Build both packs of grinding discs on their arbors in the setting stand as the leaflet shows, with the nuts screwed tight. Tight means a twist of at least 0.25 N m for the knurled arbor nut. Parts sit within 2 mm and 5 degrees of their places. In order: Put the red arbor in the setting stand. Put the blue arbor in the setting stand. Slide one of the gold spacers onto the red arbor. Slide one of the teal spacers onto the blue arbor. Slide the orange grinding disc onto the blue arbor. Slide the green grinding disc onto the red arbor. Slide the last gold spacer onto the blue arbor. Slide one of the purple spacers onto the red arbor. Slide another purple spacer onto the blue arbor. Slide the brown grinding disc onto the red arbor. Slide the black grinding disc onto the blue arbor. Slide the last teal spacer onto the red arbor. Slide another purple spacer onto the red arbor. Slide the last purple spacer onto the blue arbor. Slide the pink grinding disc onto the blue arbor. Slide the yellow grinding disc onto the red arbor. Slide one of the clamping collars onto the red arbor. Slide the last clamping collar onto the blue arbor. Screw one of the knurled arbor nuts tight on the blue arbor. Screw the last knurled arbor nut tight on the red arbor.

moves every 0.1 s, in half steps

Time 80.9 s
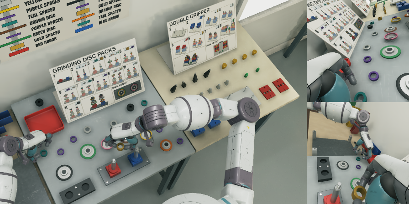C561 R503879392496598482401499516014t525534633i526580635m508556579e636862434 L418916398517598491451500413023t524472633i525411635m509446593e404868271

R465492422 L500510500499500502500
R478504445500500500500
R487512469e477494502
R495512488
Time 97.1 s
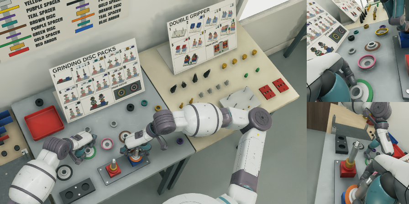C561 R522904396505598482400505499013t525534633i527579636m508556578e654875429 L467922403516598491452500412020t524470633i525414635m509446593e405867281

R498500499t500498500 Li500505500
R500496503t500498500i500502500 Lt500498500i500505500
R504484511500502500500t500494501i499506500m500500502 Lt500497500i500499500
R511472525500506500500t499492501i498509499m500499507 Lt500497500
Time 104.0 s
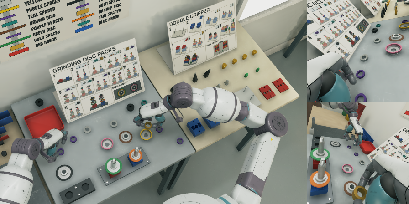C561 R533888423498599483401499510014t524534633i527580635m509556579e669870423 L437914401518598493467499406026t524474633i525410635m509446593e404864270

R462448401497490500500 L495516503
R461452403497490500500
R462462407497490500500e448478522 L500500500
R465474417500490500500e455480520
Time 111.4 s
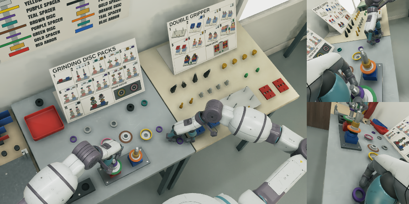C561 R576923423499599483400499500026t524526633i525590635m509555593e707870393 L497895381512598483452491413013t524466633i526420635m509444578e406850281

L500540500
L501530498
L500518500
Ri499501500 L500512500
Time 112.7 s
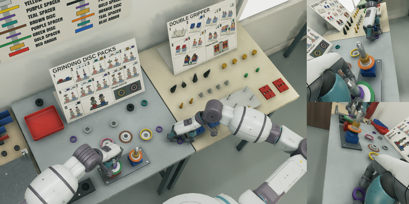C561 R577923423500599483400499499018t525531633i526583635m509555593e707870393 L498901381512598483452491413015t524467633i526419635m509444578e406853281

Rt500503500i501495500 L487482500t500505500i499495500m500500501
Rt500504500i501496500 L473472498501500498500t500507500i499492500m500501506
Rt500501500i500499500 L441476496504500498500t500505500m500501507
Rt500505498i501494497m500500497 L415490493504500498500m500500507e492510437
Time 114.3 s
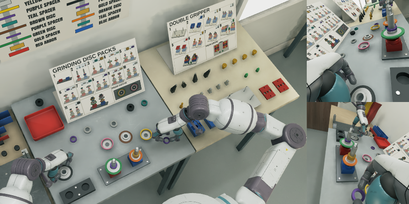C561 R554896412504598483400504500013t525534634i526579636m509555579e686871412 L443915377516598491451500413025t524474633i525410636m509446593e404865250

R422438462500500497500t501513494i503486493e409478560
R421440461500500497500t501512495i502488494e407474556
R419444460500500497500t500507497i500492496m500501499
R419450460500500497500t500505497i500494497
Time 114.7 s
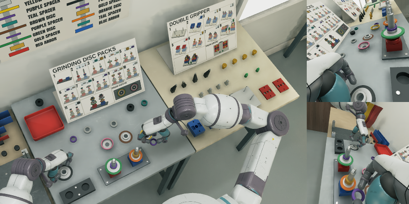C561 R537883403506598482400506500013t525534634i526579636m509556579e667866424 L443914377516598491452500413025t524474633i525410636m509446593e404865250

R425462462500500497500
R434476467500500497500
R457498477500500497500t500505498i501493497
R476510488
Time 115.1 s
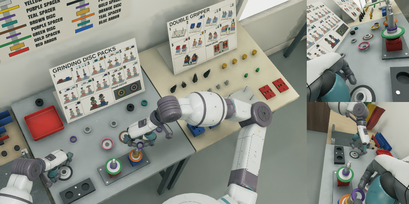C561 R524878396509598482400509499013t525534633i526580636m509556578e649863431 L443915377516598491452500412025t524474633i525410636m509446593e404865250

R491512495500500500500
hold
hold
hold
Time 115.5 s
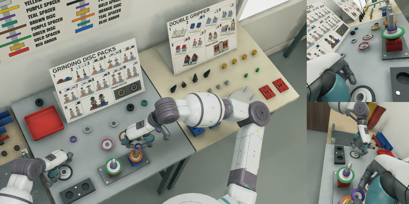C561 R523880396509598482400509499013t525534634i526579636m509556578e648863432 L443914377516598491452500412025t524474633i525410636m509446593e404865250

R496510502500500503500e504500498
R495520503
R497528503
R499528502
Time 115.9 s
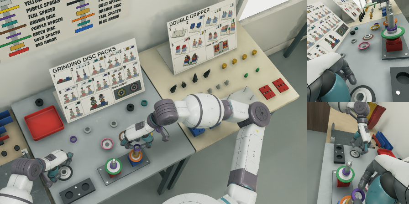C561 R522884396508598482400508499013t525534634i526579636m509556578e649865431 L443914377516598491452500412025t524474633i525410636m509446593e404865250

R500530500
R500530500
R500536500
R500542500
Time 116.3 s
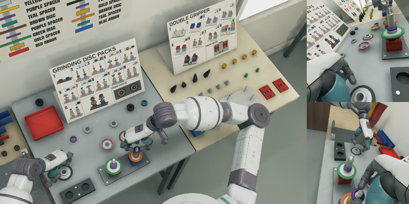C561 R522891396508598482400508499013t525534634i526579635m509556578e650868431 L443914377516598491452500412025t524474633i525410636m509446593e404865250

R500546500t500506497m500500501e511516496
R500538500t500505497
R500524500
R500514500
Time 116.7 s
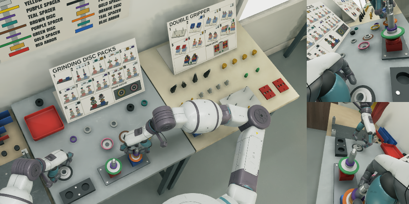C561 R522897396508598482400508499013t525534633i526579635m509556579e651871430 L443914377516598491452500412025t524474633i525410636m509446593e404865250

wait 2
Rt500506497
Rt500505497
Rt500504498i501495498
Rt500501499i500498499
Rt500499500i500501500
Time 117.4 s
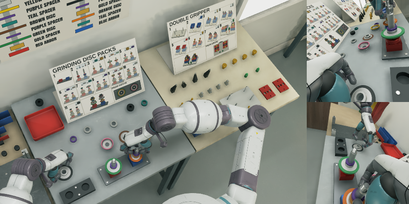C561 R522898396508598482400508499013t525534633i526579635m509556579e651871430 L443914377516598491452500412025t524474633i525410636m509446593e404865250

hold
Rt500498500i500501500
Ri500501500
Rt500497500i499503500
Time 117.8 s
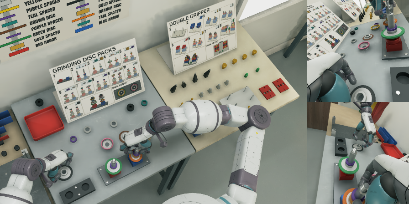C561 R522898396508598482400508499016t525532633i526581635m509556579e651871430 L443914377516598491452500412025t524474633i525410636m509446593e404865250

Rt500494501i499508500m500499504
Rt500493500i499509500m500498509
Rt499496500m500498509
Rt500499499m500499508
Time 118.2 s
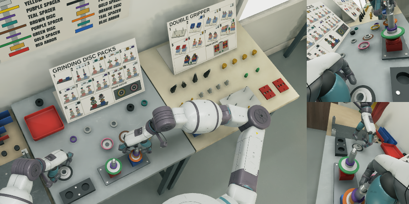C561 R522898396508598482400508499026t524526634i525590636m509554587e651871430 L443914377516598491452500412025t524474633i525410636m509446593e404865250

Rm500500505
Rm500500504
hold
R500498500
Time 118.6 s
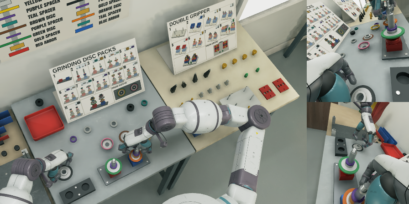C561 R522898396508598482400508499026t524526633i525590636m509554593e651871430 L443914377516598491452500412025t524474633i525410636m509446593e404865250

hold
R499494502500502500500
R495486512500508503500
R490482528500512503500
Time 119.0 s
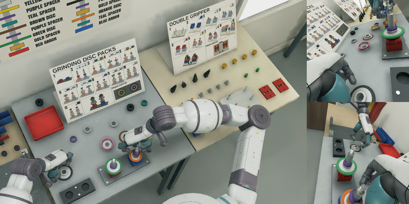C561 R521896398506598482400507503026t525526633i525591636m509554593e651871430 L443914377516598491452500412025t524474633i525410636m509446593e404865250

R481498554501520506500
R472522578502524507500
R470544590502526507500e503518497
R469554588502526507500e504520498
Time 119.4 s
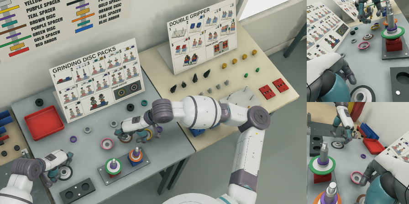C561 R515901414500598482402503519026t525526633i525591636m509554593e652873430 L443914377516598491452500412025t524474633i525410636m509446593e404865250

R473560577502524507500e503524497
R479562560502522507500 L500500500
R487550538503516505500
R495540519503510503500
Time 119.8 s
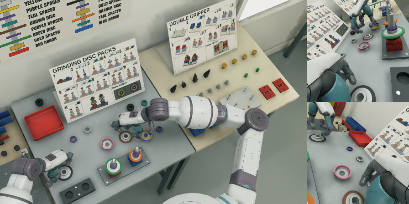C561 R511912425494598483405500532026t525526633i525591636m509554593e652878430 L443915377516598491452500412025t524474633i525410636m509446593e404865250

R499522507
hold
R500500500
hold
R500502500
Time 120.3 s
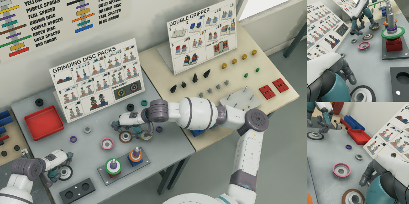C561 R511914425494598483406499533026t525526633i525591636m509554593e653879429 L443914377516598491452500412025t524474633i525410636m509446593e404865250

R500516500
R500530500
R500534500
R500530500
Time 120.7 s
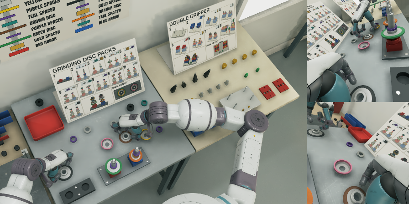C561 R511918425494598483406500533026t525526633i525591636m509554593e653882429 L443915377516598491452500412025t524474633i525410636m509446593e404865250

R500520500
R500512500
R500506500
hold
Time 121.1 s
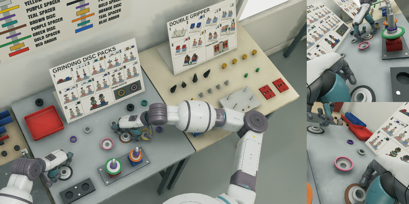C561 R511921425493598484406499533026t525526633i525590635m509554593e653883429 L443914377516598491452500412025t524474633i525410636m509446593e404865250

hold
R501502498t499503500i500496500
Rt500505500i501495500
R501502498500498500500i501495500
Rt500503500i501495500
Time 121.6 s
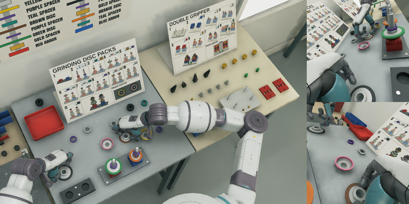C561 R511921425493598484405499533019t524530633i526585635m509554593e653883428 L443915377516598491452500412025t524474633i525410636m509446593e404865250

Rt500502500i500495500
Rt500502500i500495500
Rt500502500i500501500
Rt500499500i500500501
Rt500503499i501495498m500500499
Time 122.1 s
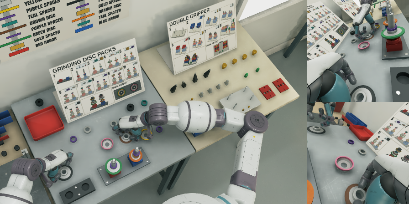C561 R511921425493598484405499532015t524532633i526582635m509554593e653883428 L443914377516598491452500412025t524474633i525410636m509446593e404865250

Rt501508497i502489496m500500496
Rt501513495i502487494
Rt501512496i502489495m500500496
R500496500499502502500t501513496i502487495m500500496
